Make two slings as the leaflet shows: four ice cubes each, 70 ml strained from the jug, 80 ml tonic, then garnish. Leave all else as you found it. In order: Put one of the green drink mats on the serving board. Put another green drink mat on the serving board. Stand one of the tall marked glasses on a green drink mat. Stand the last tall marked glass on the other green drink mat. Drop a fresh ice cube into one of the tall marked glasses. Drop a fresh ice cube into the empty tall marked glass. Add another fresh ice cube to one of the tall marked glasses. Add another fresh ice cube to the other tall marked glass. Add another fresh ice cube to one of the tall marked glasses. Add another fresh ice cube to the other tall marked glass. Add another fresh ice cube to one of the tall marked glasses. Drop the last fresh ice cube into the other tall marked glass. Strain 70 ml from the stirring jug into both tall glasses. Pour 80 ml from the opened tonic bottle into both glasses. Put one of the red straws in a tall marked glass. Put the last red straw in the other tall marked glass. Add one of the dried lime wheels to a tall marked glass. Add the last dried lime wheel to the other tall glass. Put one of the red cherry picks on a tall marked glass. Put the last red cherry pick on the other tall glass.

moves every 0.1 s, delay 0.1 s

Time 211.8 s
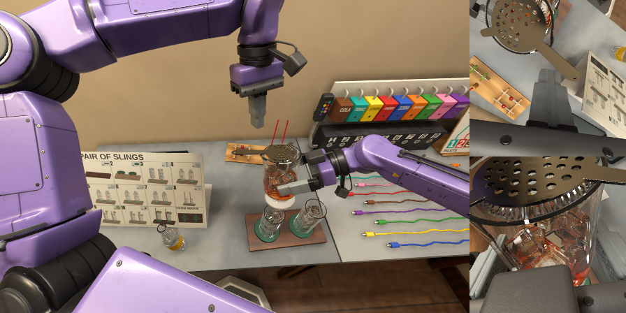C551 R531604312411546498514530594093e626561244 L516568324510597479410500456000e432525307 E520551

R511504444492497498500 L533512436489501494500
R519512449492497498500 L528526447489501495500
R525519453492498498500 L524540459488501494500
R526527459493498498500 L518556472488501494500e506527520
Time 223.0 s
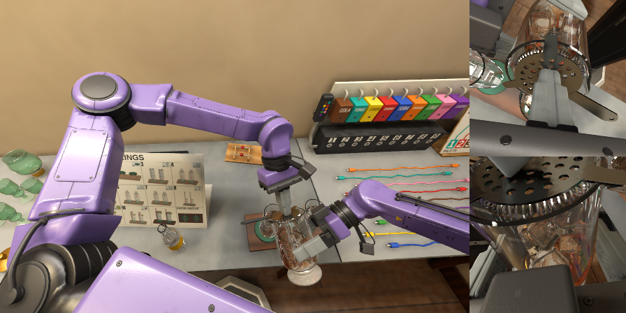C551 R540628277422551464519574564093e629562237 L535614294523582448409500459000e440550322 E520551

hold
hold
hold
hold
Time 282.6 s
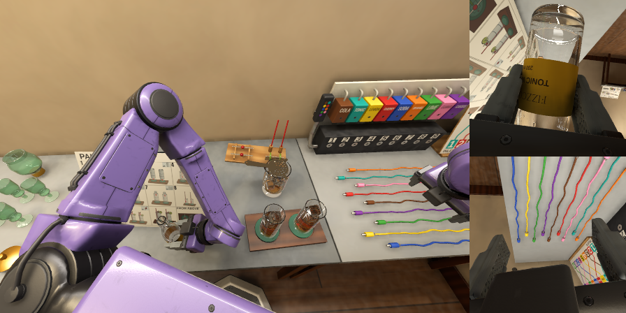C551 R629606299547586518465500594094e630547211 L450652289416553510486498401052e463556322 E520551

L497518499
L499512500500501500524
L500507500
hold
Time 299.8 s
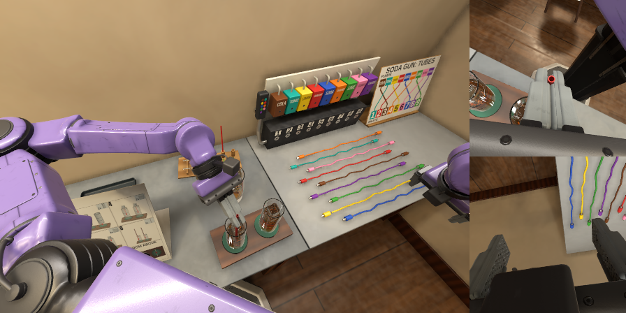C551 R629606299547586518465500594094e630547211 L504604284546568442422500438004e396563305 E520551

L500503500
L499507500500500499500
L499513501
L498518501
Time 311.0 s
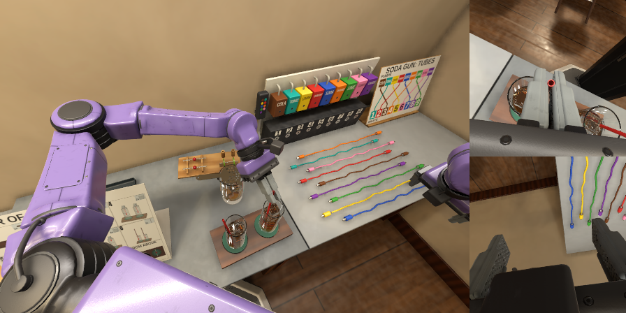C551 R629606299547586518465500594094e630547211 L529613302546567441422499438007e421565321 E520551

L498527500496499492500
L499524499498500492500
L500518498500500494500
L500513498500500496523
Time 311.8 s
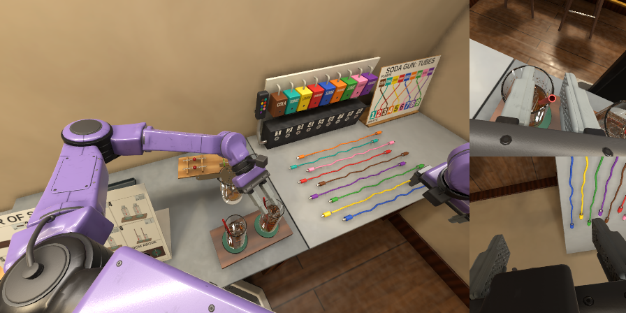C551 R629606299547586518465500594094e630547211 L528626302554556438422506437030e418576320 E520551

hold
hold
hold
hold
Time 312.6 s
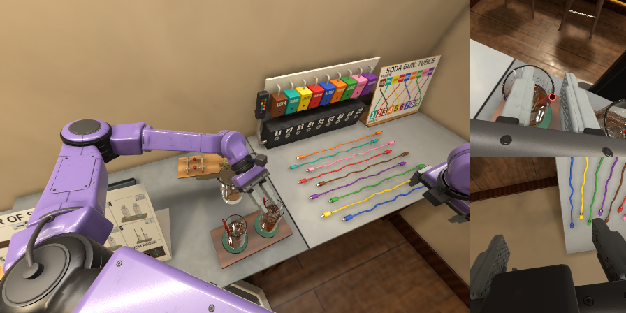C551 R629606299547586518465500594094e630547211 L527625302554556438422506437030e417575320 E520551

L485479538502483507500
L483485552503473511500
L481492563503464514500
L479494569504460515500
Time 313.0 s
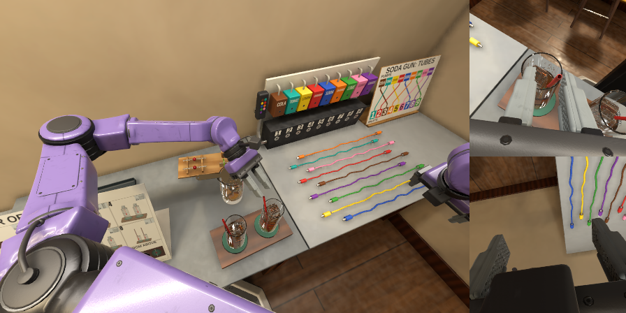C551 R629606299547586518465500594094e630547211 L523618314560562449434502425027e411570317 E520551

L476495571504458515500
L475495572504458516500
L473495572503457516500
L472495572502457516500
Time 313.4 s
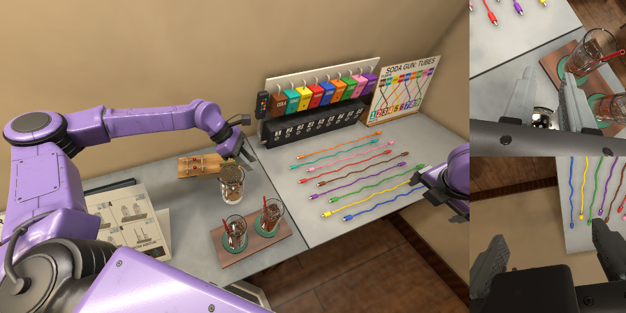C551 R629606299547586518465500594094e630547211 L514616341564576486482497402027e404562312 E520551

L471495571500457516500
L470494570498457516500
L469494569495457516500
L469496565494457516500
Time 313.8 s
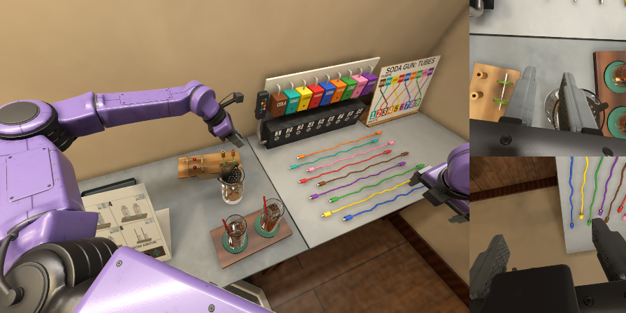C551 R629606299547586518465500594094e630547211 L505614362551585511526497404027e406557312 E520551

L472504556492457515500
L475514543491457514500
L480531524490457513500
L484545506488457511500
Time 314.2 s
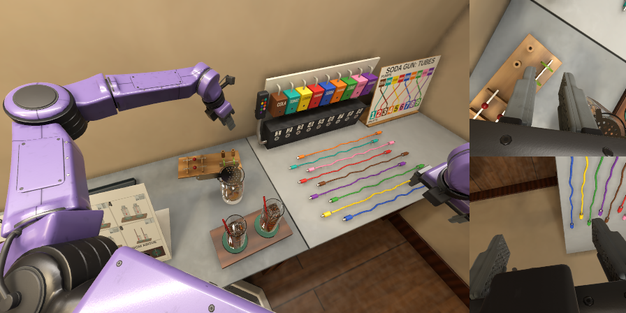C551 R629606299547586518465500594094e630547211 L495615381527594522570497429027e416552316 E520551

L488558492487458509500
L491564484486458507500
L493565481486459505500
L494561480486461503500
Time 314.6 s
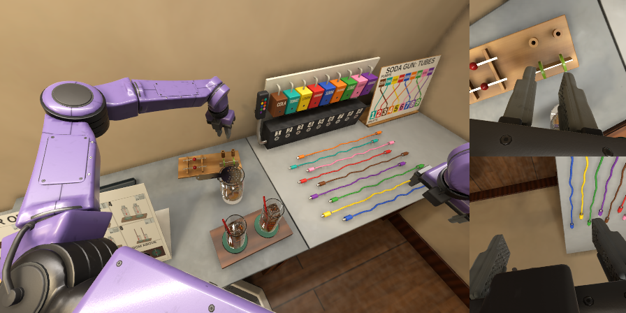C551 R629606299547586518465500594094e630547211 L491632382506599515596498472027e426555321 E520551

L496548483489469502500
L498534488492479501500
L499518494496489500500
L500507497498495500500
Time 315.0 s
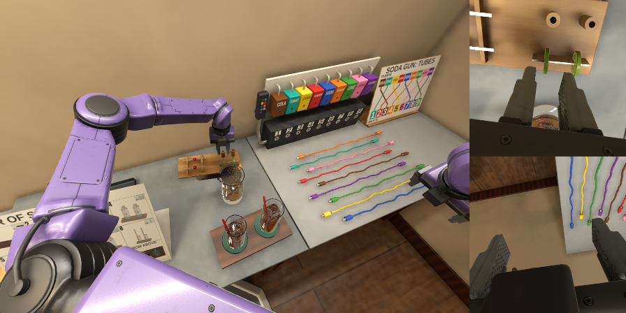C551 R629606299547586518465500594094e630547211 L489650376500600502599500511027e431562323 E520551

hold
L500500499
hold
hold
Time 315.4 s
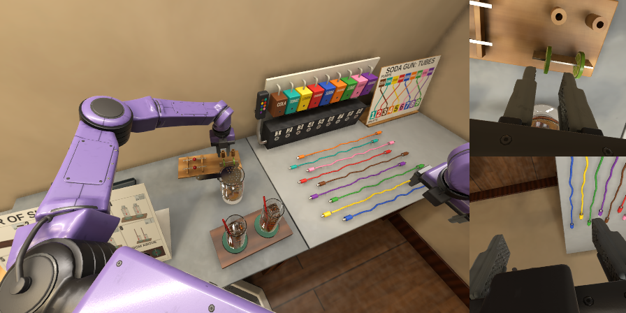C551 R629606299547586518465500594094e630547211 L489652375500600500599500516027e432564324 E520551

L500504500
L500510500
L501520501
L501527501500499499500
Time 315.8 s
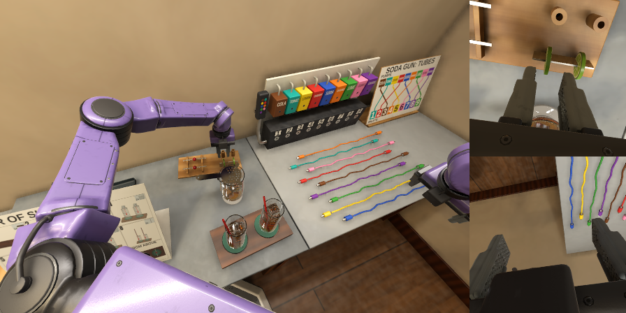C551 R629606299547586518465500594094e630547211 L489654375500600500599500516027e432564324 E520551

L500530501
L500527501
L500520500
L500513499
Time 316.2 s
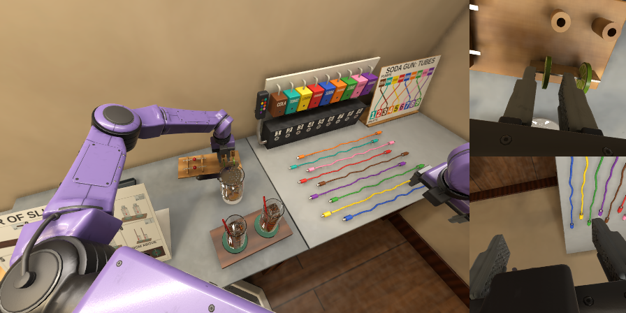C551 R629606299547586518465500594094e630547211 L489663375501600500599499517027e434570325 E520551

hold
hold
hold
L500500500500500500473
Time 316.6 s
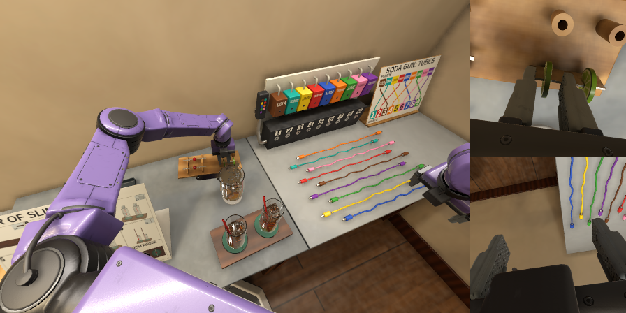C551 R629606299547586518465500594094e630547211 L489666375501600500599499517027e435572325 E520551

hold
hold
hold
hold
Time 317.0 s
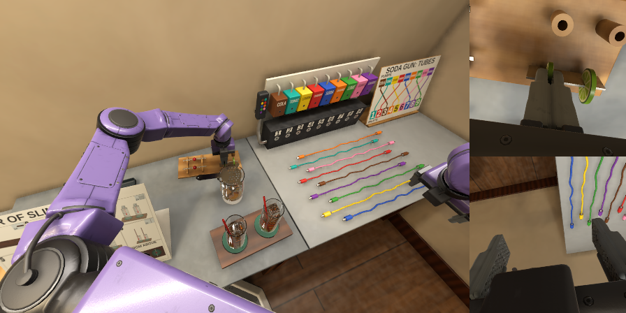C551 R629606299547586518465500594094e630547211 L489666375501600500599499517004e435572325 E520551

hold
L500496500
L500490500
L500479500
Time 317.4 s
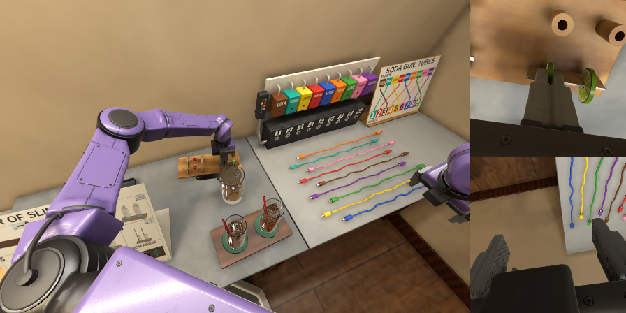C551 R629606299547586518465500594094e630547211 L489666375501600500599499517004e435571325 E520551

L500470498500502500500
L501458492500506501500
L503449485500512501500
L505440477500519501500
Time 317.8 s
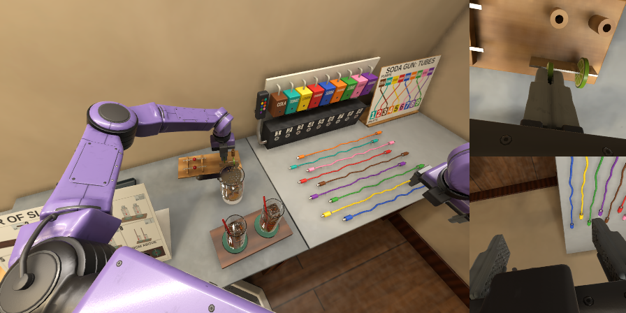C551 R629606299547586518465500594094e630547211 L489655374500600501599500513004e431563323 E520551

L507435470499524500500
L508436464499527501500
L509441458499528501500
L511453451499529501500
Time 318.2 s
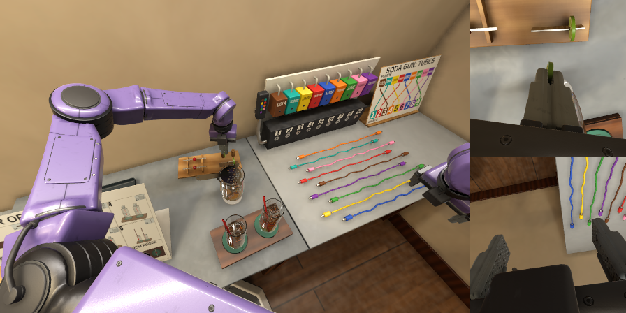C551 R629606299547586518465500594094e630547211 L492633364500600501599500485004e424551319 E520551

L513466443499529501500
L515481435499529501500
L516491428499529501500
L517498425498529500500
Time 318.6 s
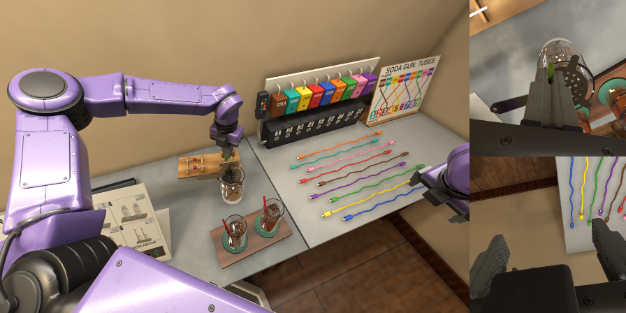C551 R629606299547586518465500594094e630547211 L497622345500600501588501453004e421544316 E520551

L517500423498529500500
L517501423499528500500
L517502424499528500500
L518504428499528500500
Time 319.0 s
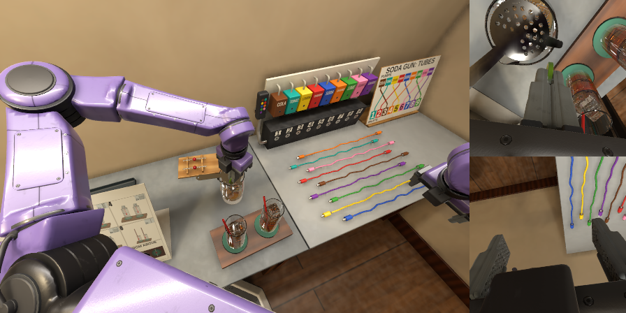C551 R629606299547586518465500594094e630547211 L503622319499600501568501426004e424542315 E520551

L518507435499526500500
L516508450499521500500
L511507465499514500500
L507504481499508499500
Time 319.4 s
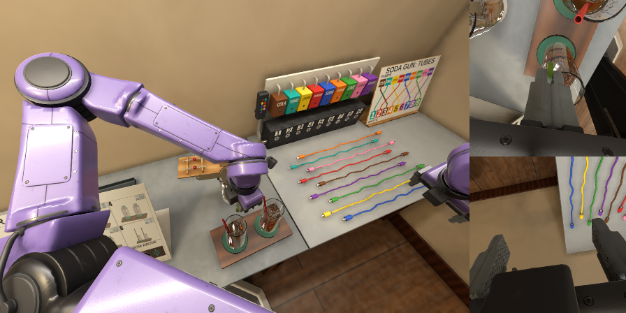C551 R629606299547586518465500594094e630547211 L508624300499600501546502411004e431540317 E520551

hold
hold
hold
hold
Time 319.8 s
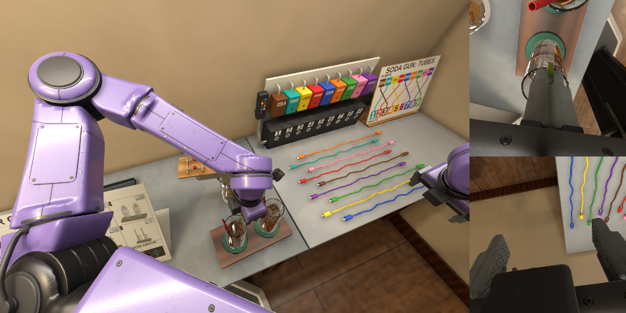C551 R629606299547586518465500594094e630547211 L509625295500600501540501408004e434540318 E520551

hold
L500501500
hold
L500503499
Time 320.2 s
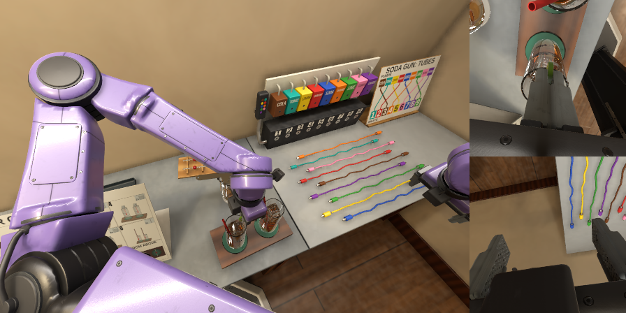C551 R629606299547586518465500594094e630547211 L509625295500600500540500408004e434540318 E520551

L501504499
L502506499499500500500
L501506500
L501506500
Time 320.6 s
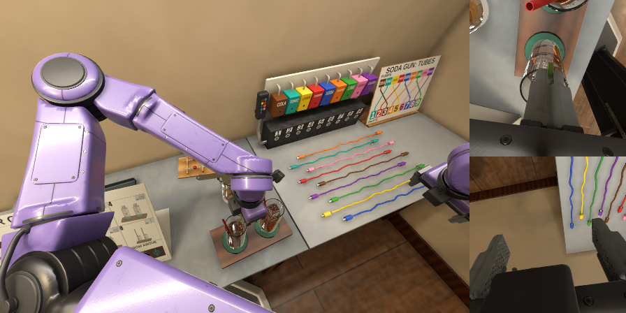C551 R629606299547586518465500594094e630547211 L510626295500600500540500408004e435541318 E520551

L500505500
L499500500
hold
hold
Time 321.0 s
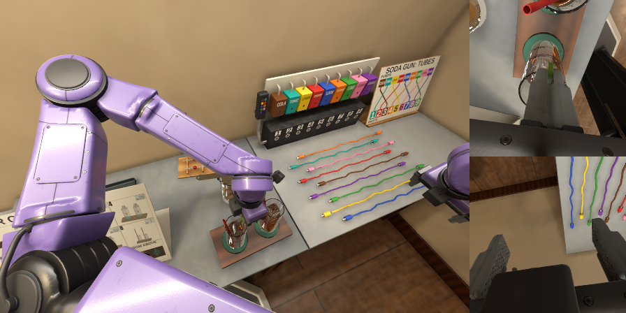C551 R629606299547586518465500594094e630547211 L510627295500600500540500408004e435541319 E520551

L500500500
hold
hold
hold
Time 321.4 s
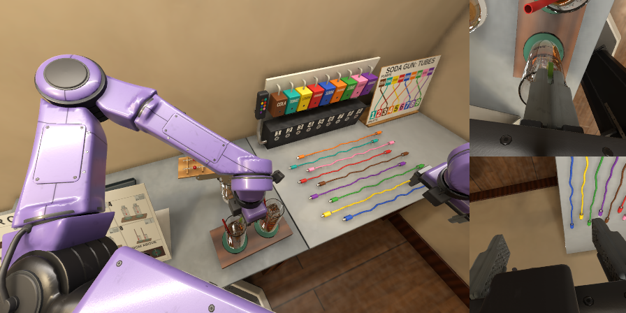C551 R629606299547586518465500594094e630547211 L510627295500600499540500408004e435541318 E520551

hold
L500499500
L499498500
hold
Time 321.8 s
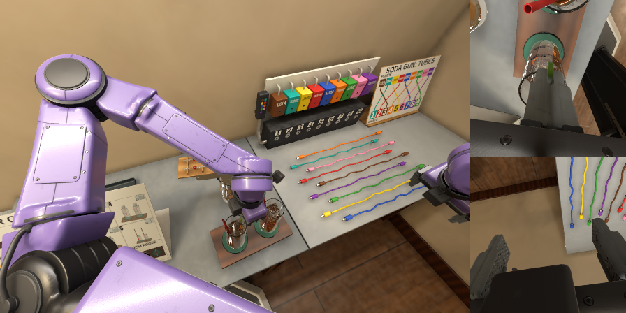C551 R629606299547586518465500594094e630547211 L510627295500600500540500408004e435541318 E520551

L499499499501500500500
L499501499
L499503500
L500504500
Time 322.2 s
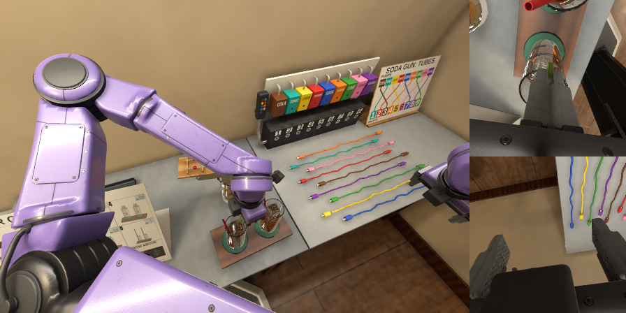C551 R629606299547586518465500594094e630547211 L510627295500600500540500408004e435541318 E520551

L500505500
hold
hold
hold
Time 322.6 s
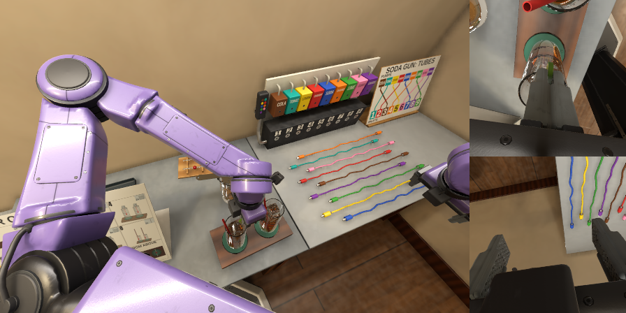C551 R629606299547586518465500594094e630547211 L510628295500600500540500408004e436542319 E520551

L499501500
L500502500
L500504500
L500507500
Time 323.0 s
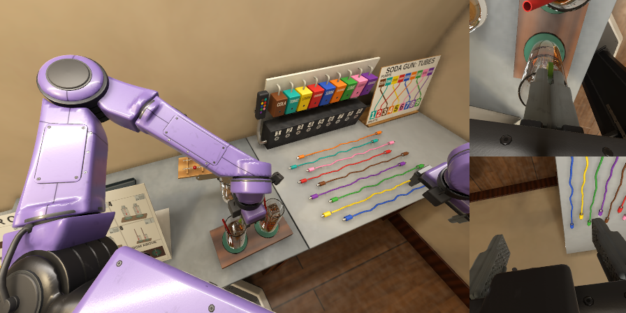C551 R629606299547586518465500594094e630547211 L510628295500600500540500408004e436542319 E520551

L500509500
L500509500
L500508500500500500514
hold
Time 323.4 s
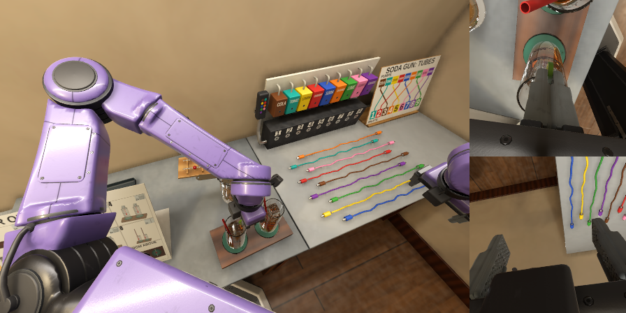C551 R629606299547586518465500594094e630547211 L510631295500600500540500408004e437543319 E520551

hold
hold
hold
hold
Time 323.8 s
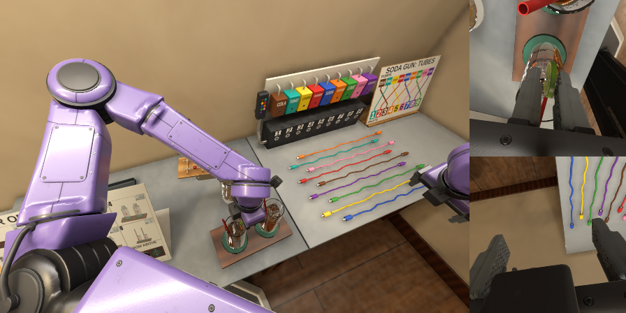C551 R629606299547586518465500594094e630547211 L510632295500600500540500408018e437543320 E520551

L500495500
L500488500
L500477505500498500500
L500468512500494500510
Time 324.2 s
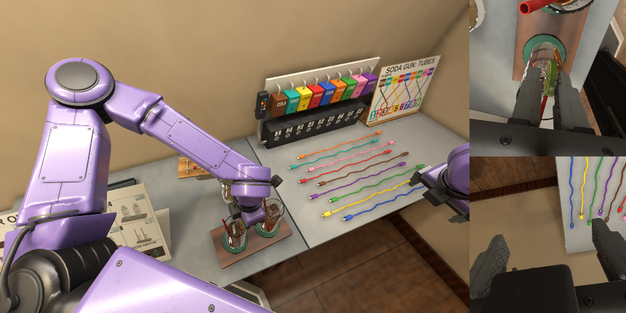C551 R629606299547586518465500594094e630547211 L510630295500600500540500408018e436542319 E520551

L500467529499487499500
L499473546499480499500
L499486561498474499500
L499498569499471499500
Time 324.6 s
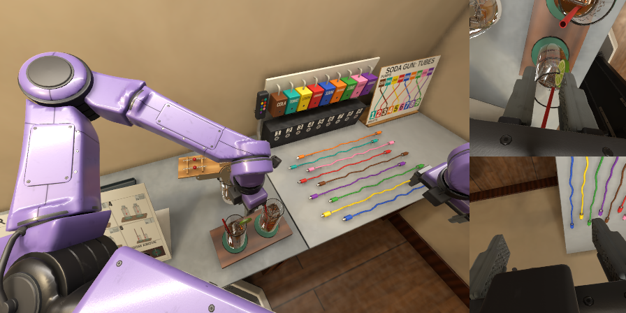C551 R629606300547586518465500594094e630547211 L510620303501600500551499414028e430540317 E520551

L500508574499470499500
L500513576500470499500
L499516577500470500500
L498518577500470500500
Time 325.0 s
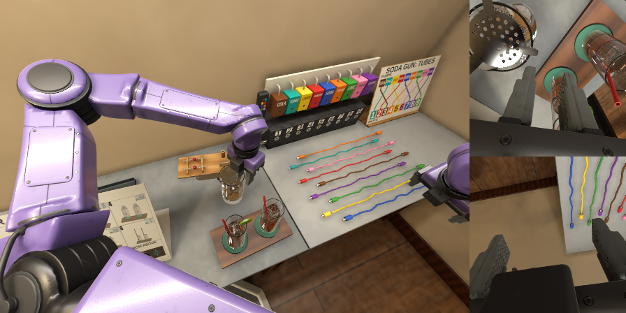C551 R629606299547586518465500594094e630547211 L510621327502600498578497437028e428543318 E520551

L496523574500470501500
L494528570501470501500
L490538563501471501500
L487546556502471501500
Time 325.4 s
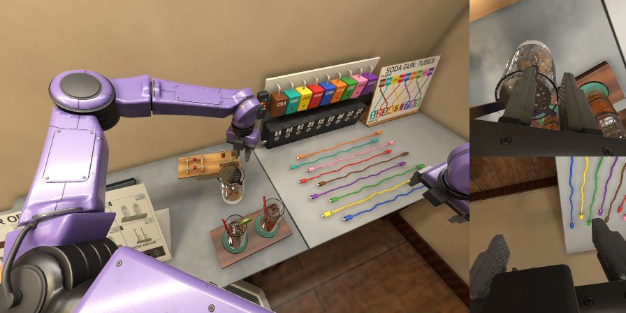C551 R629606299547586518465500594094e630547211 L508628353502600498595497468028e433550321 E520551

L484552550502472502500
L483552544502473502500
L486543533502479502500
L490531523501485501500
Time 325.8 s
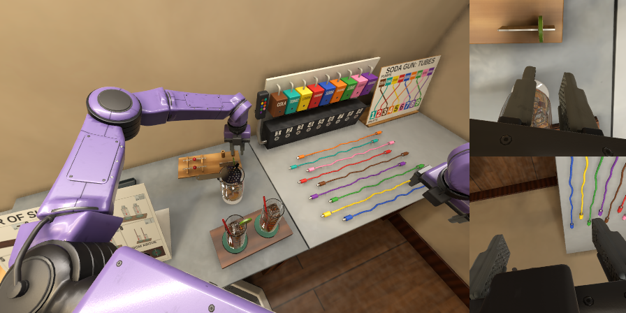C551 R629606299547586518465500594094e630547211 L503644371501600499600499501028e440560325 E520551

L495517512501492500500
L498508505501496500500
hold
hold
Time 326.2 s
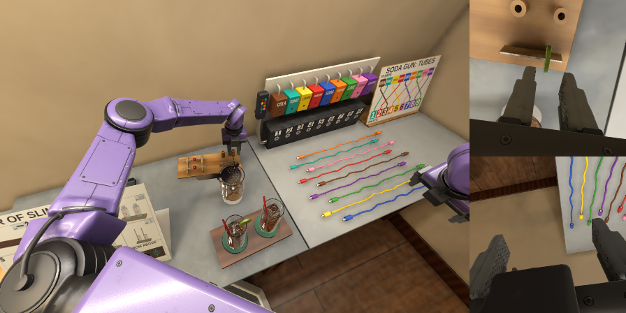C551 R629606299547586518465500594094e630547211 L500652377500600499599500515028e442566325 E520551

hold
hold
L500504500
L500510500500499500500
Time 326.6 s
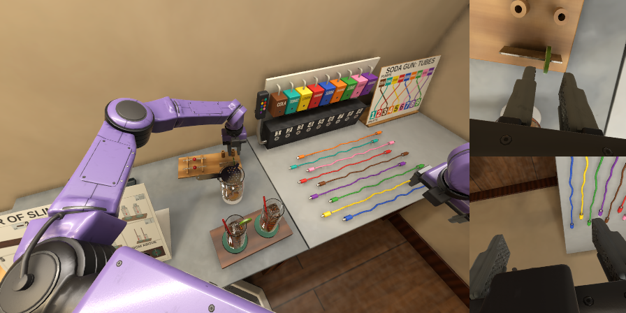C551 R629606299547586518465500594094e630547211 L500652377500600500599500515028e442566325 E520551

L500520500
L500527501500498500500
L500530501
L500528501
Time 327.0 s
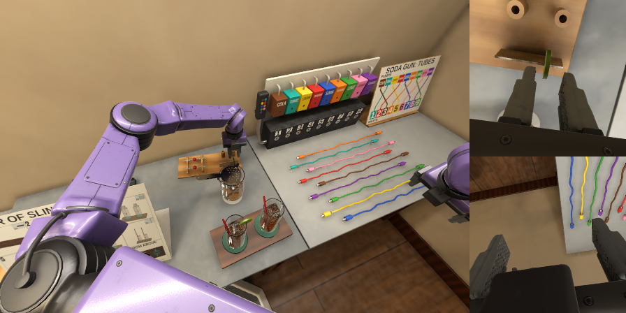C551 R629606299547586518465500594094e630547211 L500659377500600500599500517028e444571326 E520551

L500520500
L500512500
hold
hold
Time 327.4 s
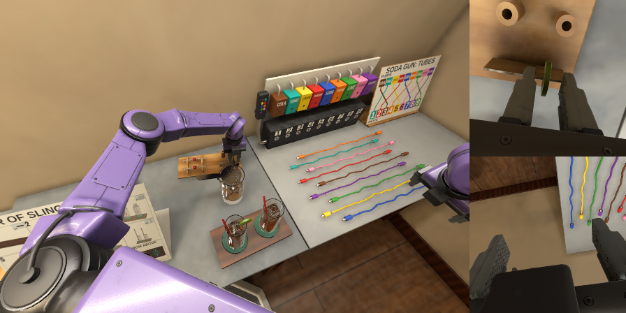C551 R629606299547586518465500594094e630547211 L501666377500600500599500517028e446574326 E520551

hold
L500500500500500500472
hold
hold
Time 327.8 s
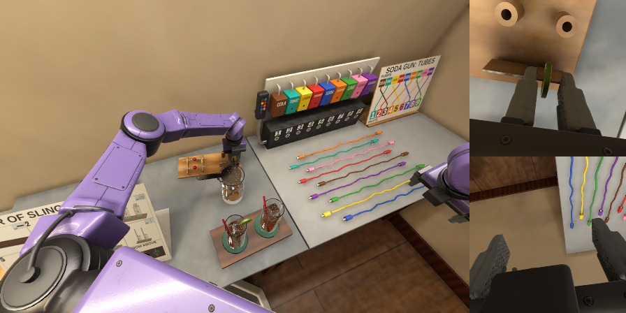C551 R629606299547586518465500594094e630547211 L501666377500600500599500517010e446574326 E520551

hold
hold
hold
L500495500
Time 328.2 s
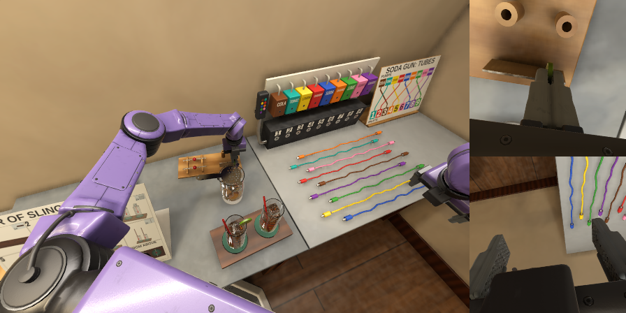C551 R629606299547586518465500594094e630547211 L501666377500600500599500517004e446574326 E520551

L500489500
L500478499
L501467497500502500500
L506453492500509500500
